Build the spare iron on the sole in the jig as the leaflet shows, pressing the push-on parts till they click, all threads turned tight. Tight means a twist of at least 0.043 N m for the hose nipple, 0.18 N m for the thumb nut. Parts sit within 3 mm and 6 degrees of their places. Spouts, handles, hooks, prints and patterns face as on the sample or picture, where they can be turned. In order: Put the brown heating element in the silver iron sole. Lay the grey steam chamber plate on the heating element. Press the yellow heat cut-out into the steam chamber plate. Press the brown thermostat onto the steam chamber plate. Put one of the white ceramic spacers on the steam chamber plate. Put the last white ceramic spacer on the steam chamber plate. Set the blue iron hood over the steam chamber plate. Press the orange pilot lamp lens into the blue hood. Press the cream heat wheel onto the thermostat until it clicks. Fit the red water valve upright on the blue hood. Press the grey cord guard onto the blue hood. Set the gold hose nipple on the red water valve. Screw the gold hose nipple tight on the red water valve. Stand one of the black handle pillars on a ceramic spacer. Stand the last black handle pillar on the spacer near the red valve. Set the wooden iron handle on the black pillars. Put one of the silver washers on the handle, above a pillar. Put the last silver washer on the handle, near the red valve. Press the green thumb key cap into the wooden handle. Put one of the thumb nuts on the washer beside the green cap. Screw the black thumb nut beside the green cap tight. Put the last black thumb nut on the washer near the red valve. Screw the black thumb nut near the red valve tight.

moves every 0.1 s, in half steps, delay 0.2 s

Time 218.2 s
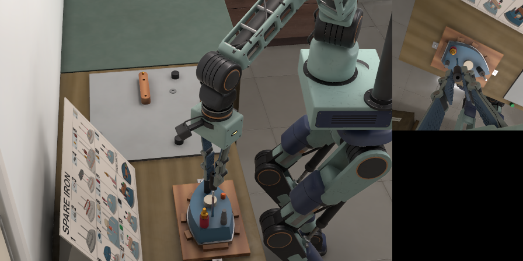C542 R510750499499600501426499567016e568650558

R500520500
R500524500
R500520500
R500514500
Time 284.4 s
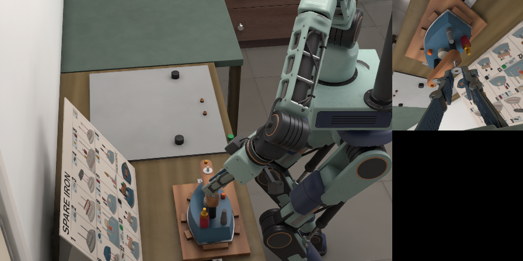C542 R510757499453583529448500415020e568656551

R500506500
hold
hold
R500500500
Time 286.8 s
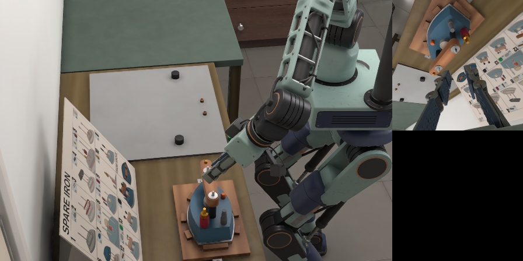C542 R511744502456585527449501414030e569648561

R515544591492492475500
R515548595491492473500
R517550595491492471500
R517548593491492473500
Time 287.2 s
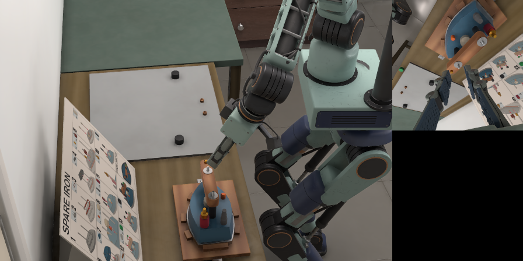C542 R514751521470593520454504411030e568640576

R517548593489492473500
R517546593489492473500
R515546593489492473500
R515548593489492473500
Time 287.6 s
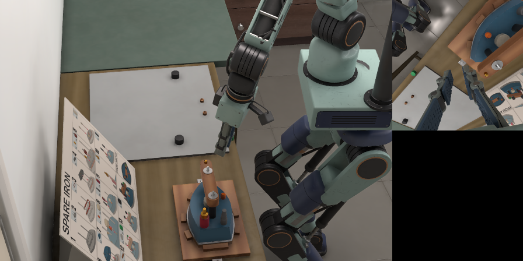C542 R518762541489599511461506408023e567637588

R515548595489490473500
R517548593488490475500e465506532
R517548595488490475500e457512532
R515546591488490477500
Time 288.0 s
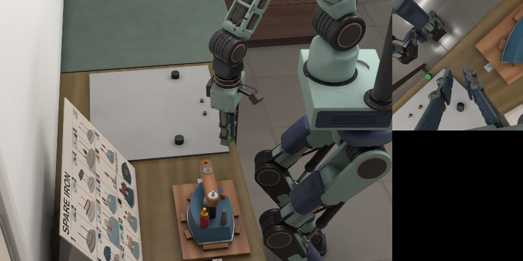C542 R522773561508600503468505405023e561637596

R514542581490492479500
R512532563492494483500
R506518540495496490500
R502508518498498496500
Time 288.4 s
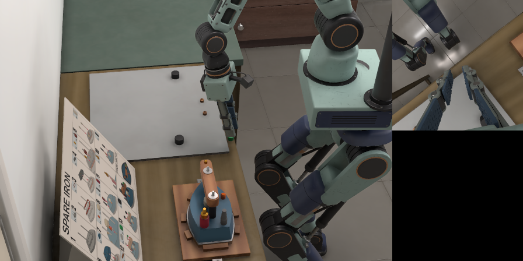C542 R525782580525597494474501403023e550641604

hold
R500500500
hold
R500502500
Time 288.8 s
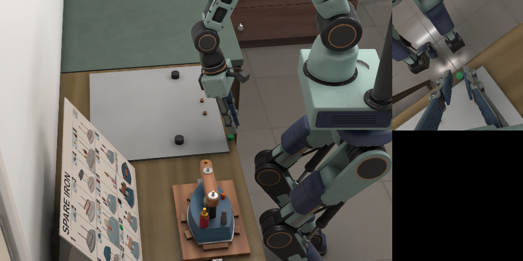C542 R526784583528596493475500403023e548642606

R500510500
R500520500
R498532500
R500538500
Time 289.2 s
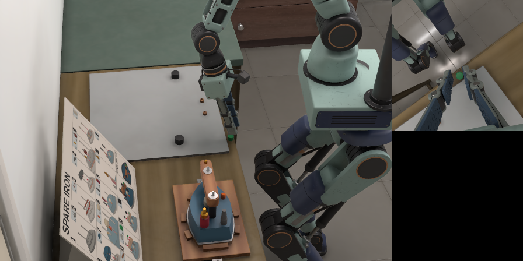C542 R526786584528596493475500403023e547643605

R500530500
R500518500
hold
hold
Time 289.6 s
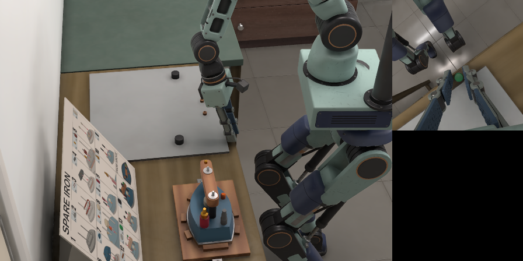C542 R526792584528596493475500403023e541647605

R500500500500500500484
hold
hold
hold
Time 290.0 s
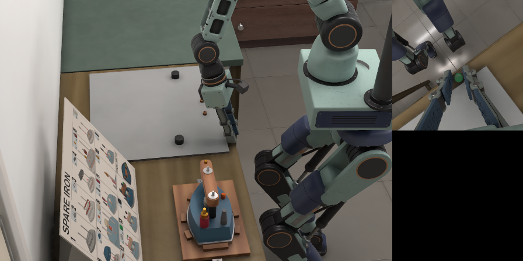C542 R526793584528596493475500403018e541647605

hold
hold
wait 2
R500492500
R500482498
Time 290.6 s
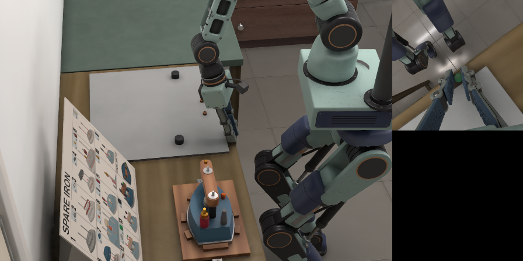C542 R526793584528596493475500403017e541647605

R497468488500504500500
R492458475502510500500
R485452453502518502500
R480450434500526502500
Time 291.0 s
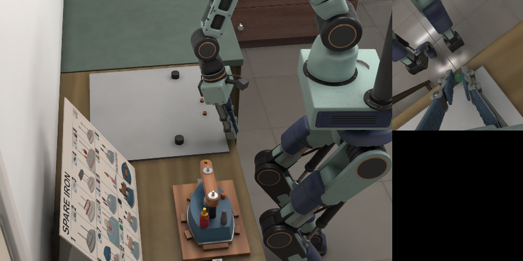C542 R525786581528596492472501404017e546644605

R474450422500532502500
R474452418500534502500
R474450416498534502500
R474450416498536500500e520492476
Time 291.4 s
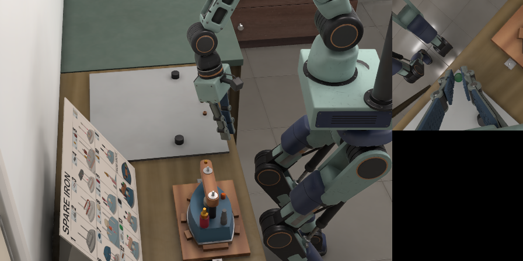C542 R520776565524596488451501413017e552640600

R474450416498536500500
R472452414498534500500
R472452418498534498500
R474452418496534498500
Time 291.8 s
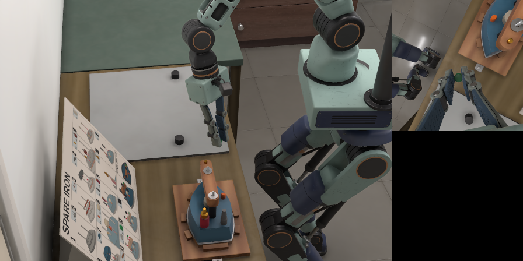C542 R514765547519596482430500428017e556639595

R476454420496532498500
R477458428496530498500
R481468446498524498500
R489478465498516500500
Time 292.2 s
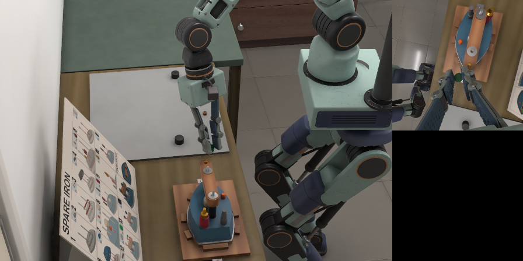C542 R508755530515596476415500447017e557640591

R496492484498506500500
hold
R498500500
hold
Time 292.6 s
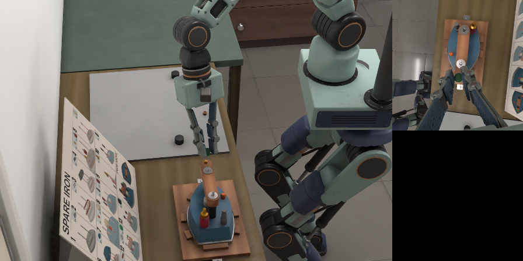C542 R507752525514596474412500453017e557640590

R500502500
R500510502
R500520502
R500526500
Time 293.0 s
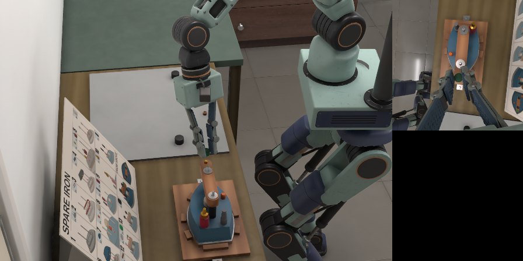C542 R507753525514596474412500453017e556640590

R500526500500498500500
R500522500
R500516500
R500512500
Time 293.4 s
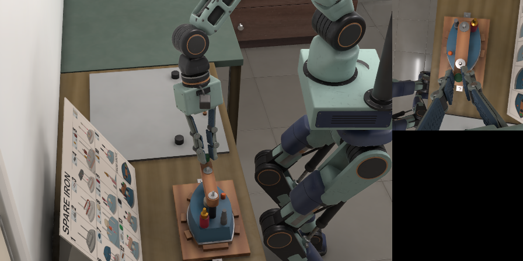C542 R507758525514596474412500452017e553642589

R500508500
hold
R500502500
hold
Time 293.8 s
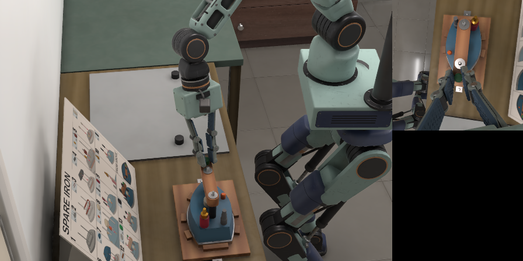C542 R507760525514596474412500452017e553642589

hold
hold
R500506500
R500510500
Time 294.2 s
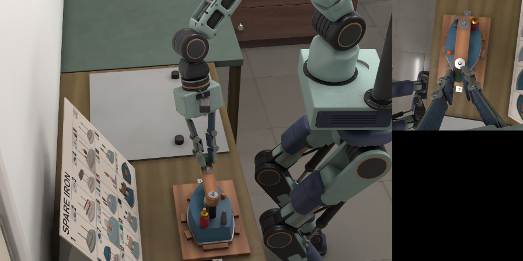C542 R507760525514596474412500452017e553642589

R500514500
R500518500
R500520498
R502524498
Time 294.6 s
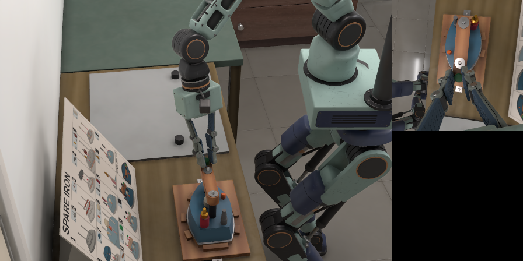C542 R507760526514595473412499452017e552642589

hold
hold
R502518498
R502512498
R502506498
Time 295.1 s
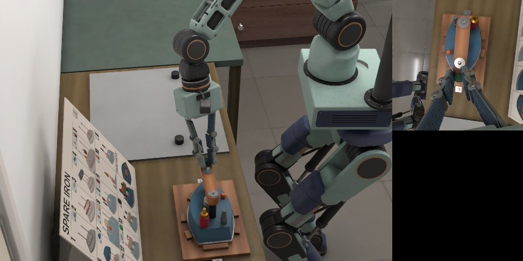C542 R507761526513596474412499452017e552642588

R502500500
R502494500
R502490498
R500492498
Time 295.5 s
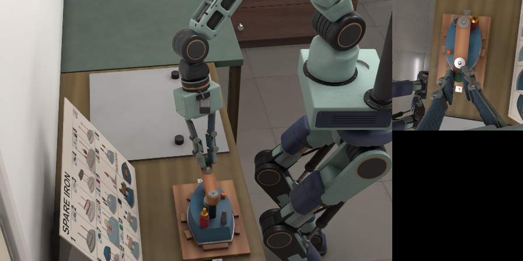C542 R507760526514596474412500452017e553642589

hold
hold
R500502498502500502500
R500506498506500501510
R500506498504500502509
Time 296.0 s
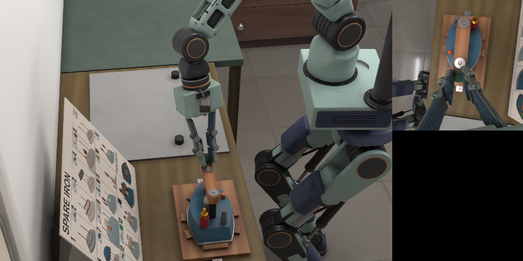C542 R507759525514596474412500452017e553642588

hold
hold
R500498500
R500490500
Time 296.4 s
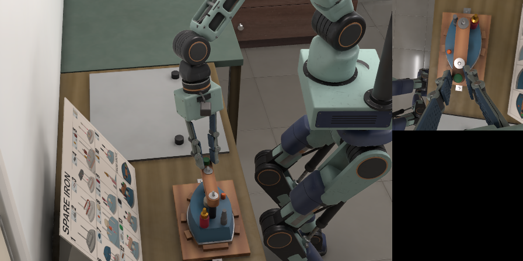C542 R507760525513596477412500452026e553642587

R500478502
R500464502
R499456506
R492466521504500502500
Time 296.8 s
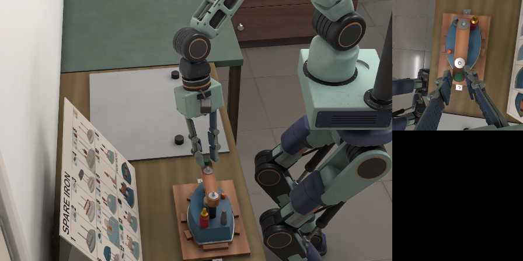C542 R507757525513596477412500452026e555641589

R486490540506500501513
R480520558508498503500
R473542575509498505500
R470552583511498507500e490504503
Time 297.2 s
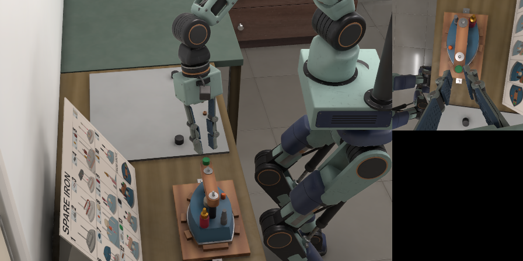C542 R505752531512597480412500452031e557639591

R470554587511498507500
R472554583511498507500
R470554585513498507500
R470554585513498507500
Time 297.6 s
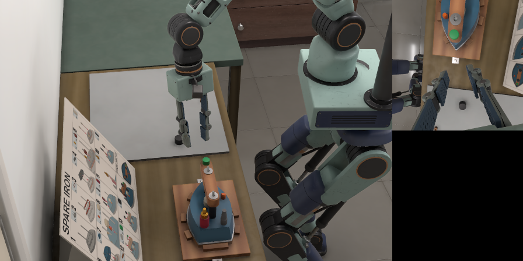C542 R499763549507599487413500451039e554641592

R472554585513498507500
R473550579511498507500
R475546573511498507500
R481534554509498505500
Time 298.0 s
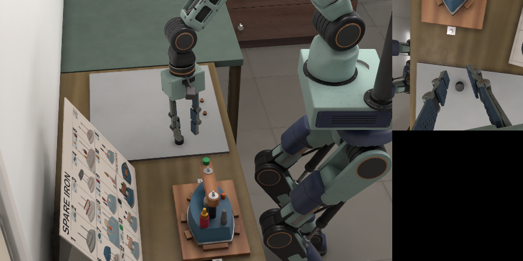C542 R492774568503600495414500449039e548644594

R487522535
R494510517502500502500
hold
hold
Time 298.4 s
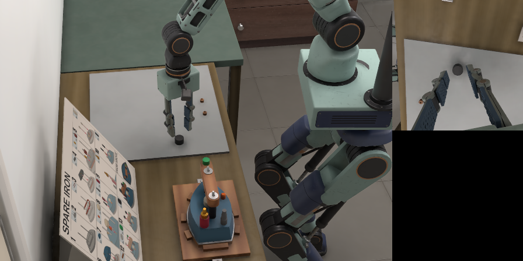C542 R489781578501600500414500449039e544646595

R500500500
hold
R500506500
R502516500
R502528500
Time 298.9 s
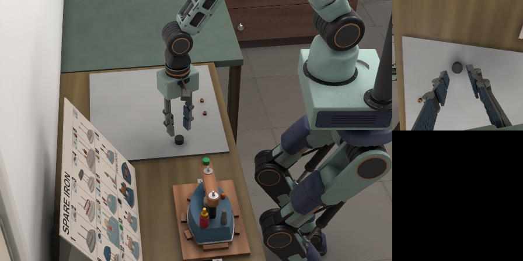C542 R489781578500600500414500449039e544646595

R500538500
R500534500
R500522500
R500512500
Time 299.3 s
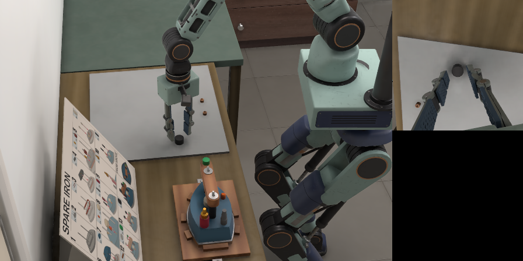C542 R489788578500600500414500449039e540649593

hold
hold
R500498500500500500473
hold
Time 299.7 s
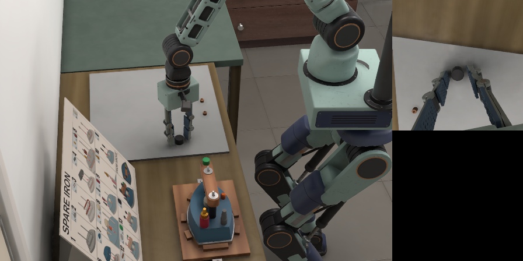C542 R489790578500600500414500449039e539650593

R500500500
hold
hold
hold
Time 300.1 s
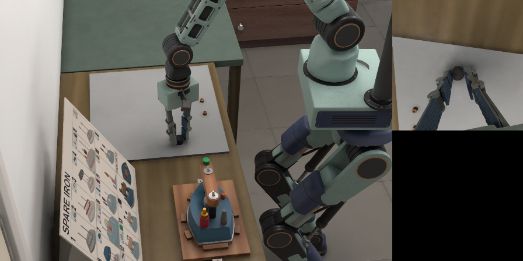C542 R489790578500600500414500449025e539650593

hold
hold
R500490500
R500476500
R500456500
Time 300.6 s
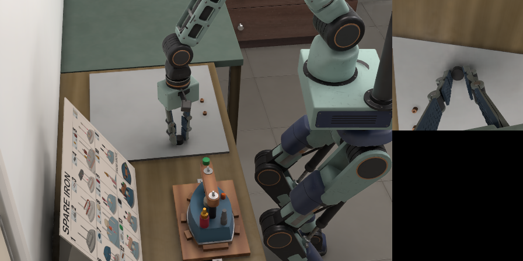C542 R489789578500600500414500449025e540649593

R500440500e540472502
R502432496e544472502
R504430483
R511438465502498500500
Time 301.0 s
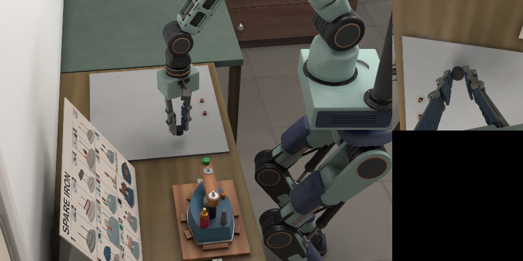C542 R489777578500600500414500449025e547644595

R519450444500496500500
R525462425500496500500
R526466415500494498500
R527468409500494498500
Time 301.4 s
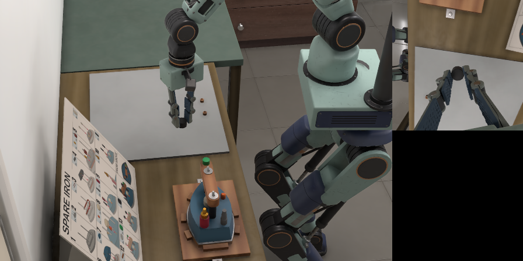C542 R492766567499600500415500447025e555640593

R529468407500494500500
R529468409498494500500
R530470411498494500500
R528470411
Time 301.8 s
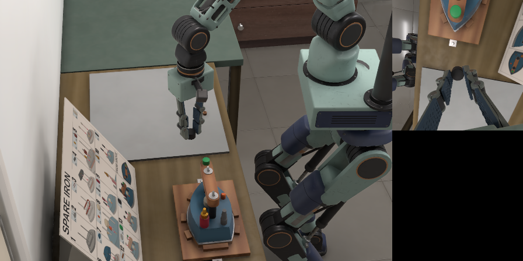C542 R499759547500600501418500443025e559640588

R528470411500494500500
R528470415
R527474421498496498500
R518480442498496498500
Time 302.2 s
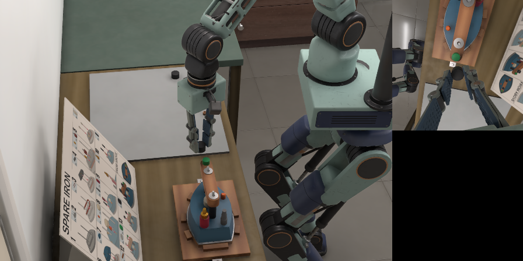C542 R505752528499600501420500440025e560641582

R511488465
R504494483
R501498494
hold
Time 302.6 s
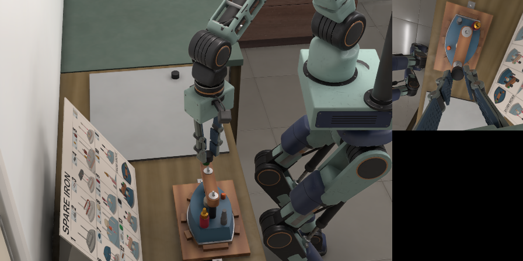C542 R507749519500600500421500439025e560642579

hold
R500508502
R500516502
R500524500
R500526500
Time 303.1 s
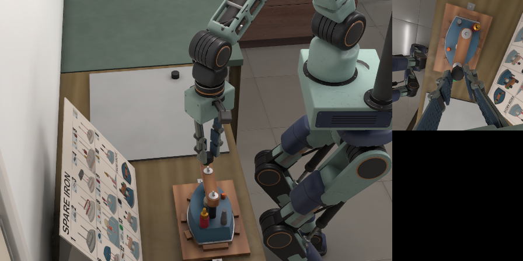C542 R508750519500600500421500439025e559642579

R500522500
R500516500
R500514500
R500512500
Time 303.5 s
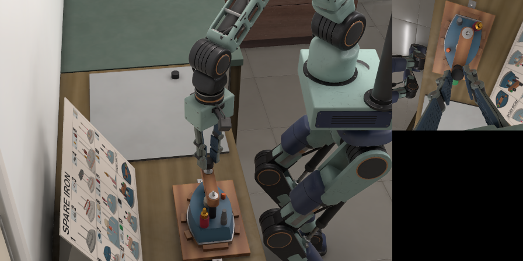C542 R508755519500600500421500439025e558644577

R500508500
R500506500
hold
hold
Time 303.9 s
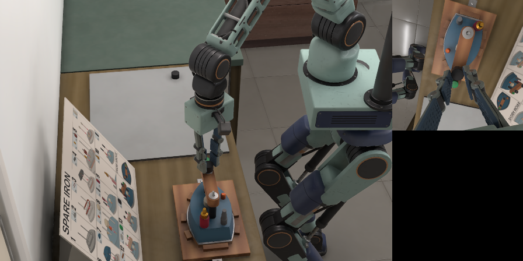C542 R508757519500600500421500439025e557644577

R500502500500542500500e513498491
R500502500500584500500
R500502500500602500500
R500502500500602500500
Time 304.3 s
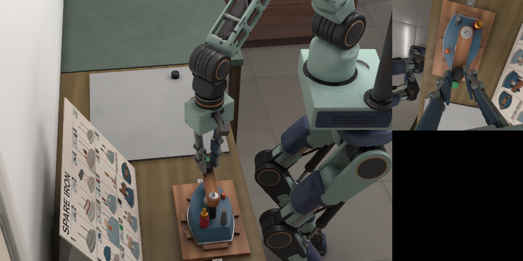C542 R508757519500600500410500456025e559644575

R500502500500602500500
R500502500500602500500
R500502500500604498500
R500502500500604498500
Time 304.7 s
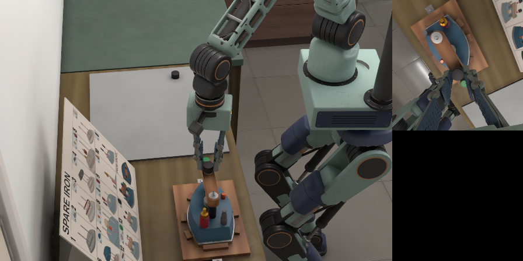C542 R508757519500600499405500530025e562644572

R500502500500602498500
R500502500500602498500e518504480
R500502500500604498500
R500502500500602500500
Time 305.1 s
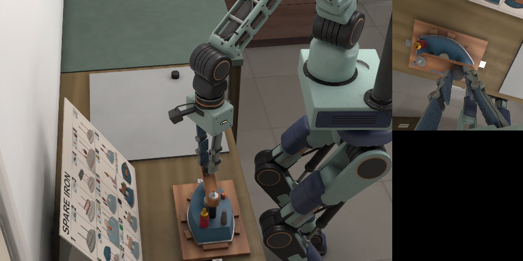C542 R507757519500600500453500588025e566644569

R500502500500604500500
R500502500500602498500
R500502500500602498500
R500500500500602500500
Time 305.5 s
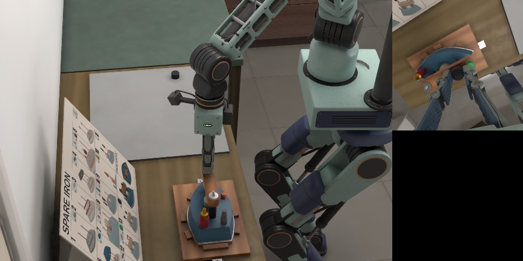C542 R508757519500600499528501596025e569645565

R500500500502602500500
R500500500502602498500e522510474
R500500500502602498500
R500500500502604498500
